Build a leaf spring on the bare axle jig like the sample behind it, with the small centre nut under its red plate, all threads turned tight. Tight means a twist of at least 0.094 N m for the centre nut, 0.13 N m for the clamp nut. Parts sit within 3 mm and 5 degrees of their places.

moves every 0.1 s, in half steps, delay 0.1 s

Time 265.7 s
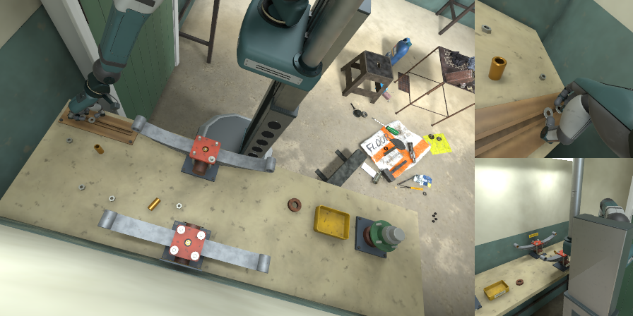C565 R410711364500600500407500464015t517526607i517568608m506544574e482586395

R502512500i500495500
Ri500495500
Ri499500500
Rt500500499i500499499
Rt500502498i501497498m500500497
Rt500504498i501495498
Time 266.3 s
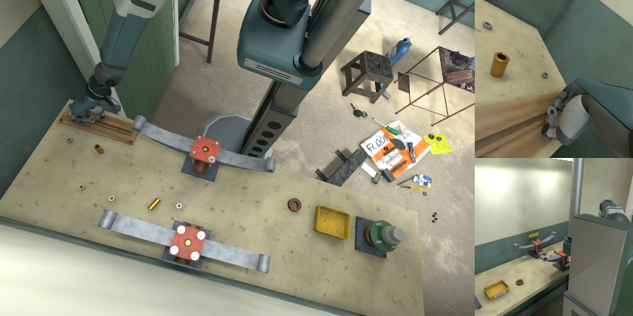C565 R410714363500600500407500464009t517529606i518563607m506544574e482588395

Rm500500497
R500500500t500505498i501494498m500500497
R500498500m500500497
R500492500m500500497
R500488500
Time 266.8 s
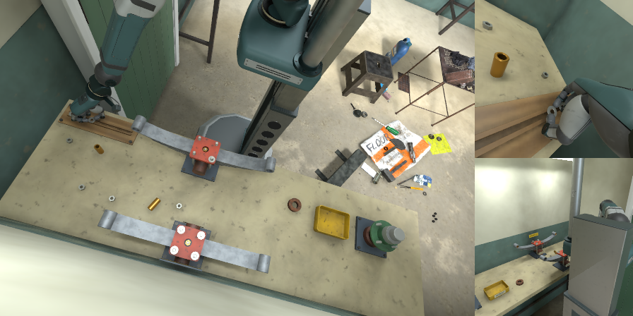C565 R410714363500600500407500464009t518530607i518563608m506544569e482588395

R500482500m500500497
R500484502
R500488500m500500497
hold
hold
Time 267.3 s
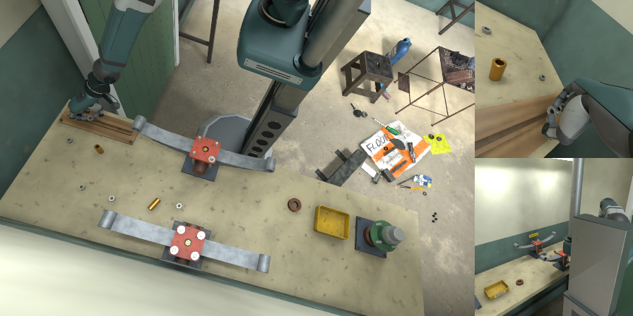C565 R410710363500600500407500464008t518530607i518563608m507544565e482585395

Rm500501498
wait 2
R502484500
R506464500500498500500
R530438493500496500500
R556420487500494500500
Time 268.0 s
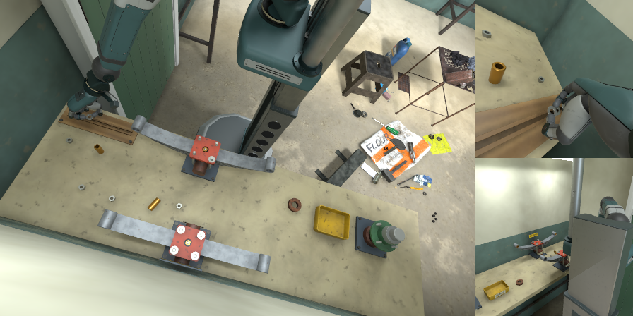C565 R411707363500600500407500464009t518530607i518563608m507545562e482581395

R574408483500492500500
R582406481500490500500
R586406478500490498500
R588406478500490498500
R588406478500488498500
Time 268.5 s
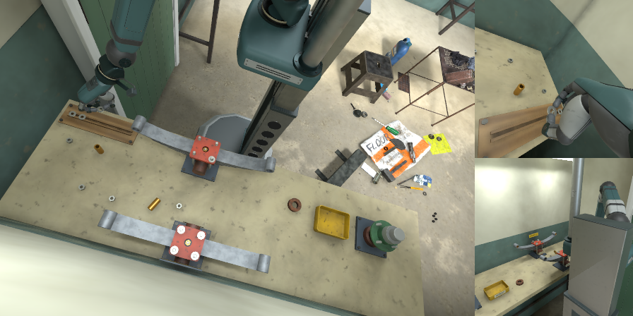C565 R428684359499600500410499457009t518530607i518563608m507545562e492555394

R590410478502488498500
R598424474502486498500
R608442472500484498500
R617468470500480498500
R625488468500478498500
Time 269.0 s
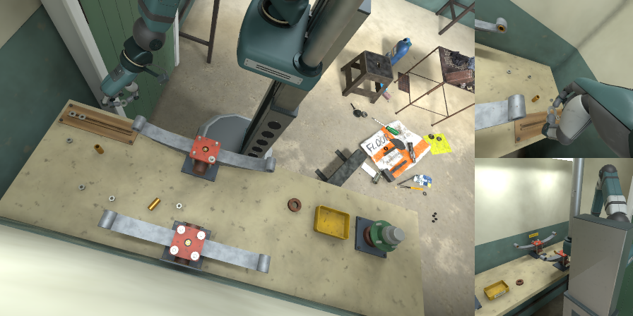C565 R452664354499600500415499447009t518530607i518563608m507545562e510534394

R627502466500476498500
R627508466500474498500
R625520466500474498500
R623530468500472498500
R623540468500470498500
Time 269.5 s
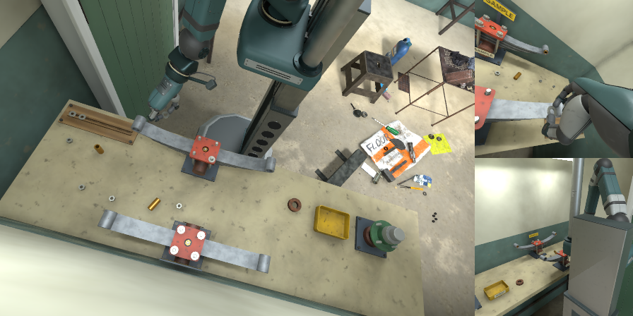C565 R484664346500600500428500430009t518530607i518563608m507545562e522528389

R623544468500470500500
R619542468498470498500
R609540470500472498500
R586532476500478498500
R558520485498484500500
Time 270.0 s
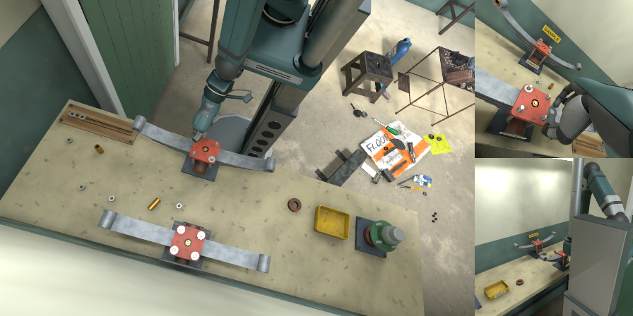C565 R513674339500600500449500414009t518530607i518563608m507545562e530534374

R530508491498492500500
hold
R504502498500500498500
hold
R502500500
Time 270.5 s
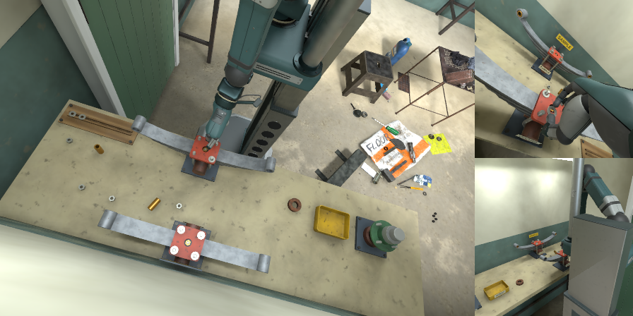C565 R520677337500600500455500411009t518530607i518563608m507545562e533536370

hold
hold
hold
R506508496500496502500
R514516494500492504500
R512518496500492502500
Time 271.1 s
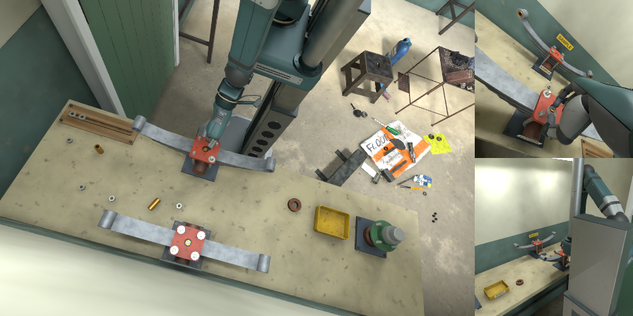C565 R521677337500600500456500410009t518530607i518563608m507545562e533537369

R506514498
R502510500
R500510500
R500510500
R500512500
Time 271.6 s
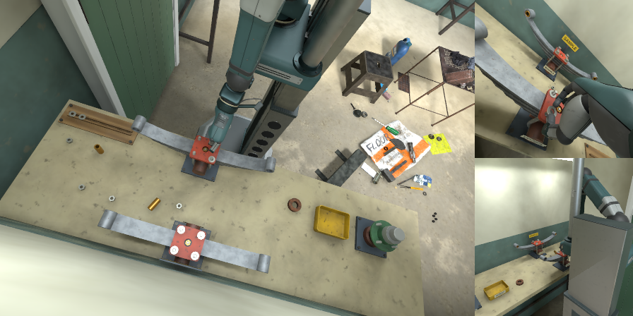C565 R522681336499600500459500409009t518530607i518563608m507545562e533540366

R500514500
R500518502
R500516502
R500514500
hold
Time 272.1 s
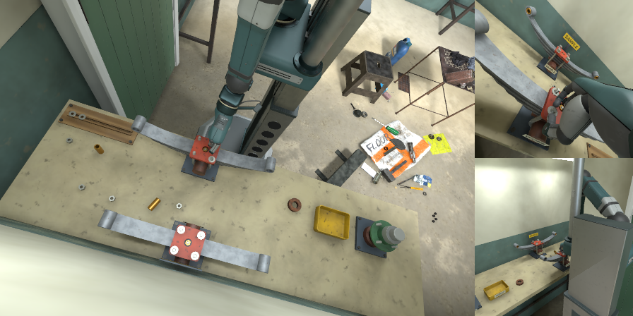C565 R522684336499600500459499409008t517531606i518563608m507545562e531543364

hold
Rt501503498i501495498
Rt500501499i500498499
Rt500499500i500501500
Rt500496501i500503500
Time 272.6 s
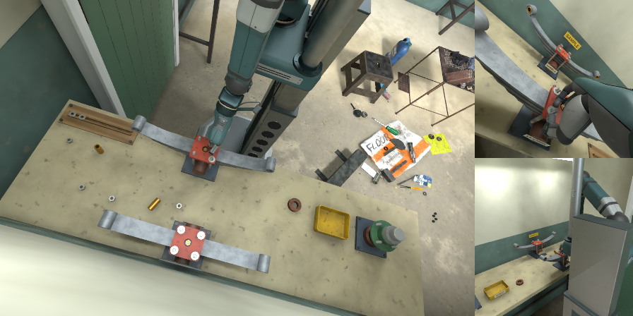C565 R522685336499600500459500409008t517531606i518563608m507545562e531544364

Rt499494501i499506500
Rt499496500m500499503
Rm500499506
Rm500500507
Rm500500506
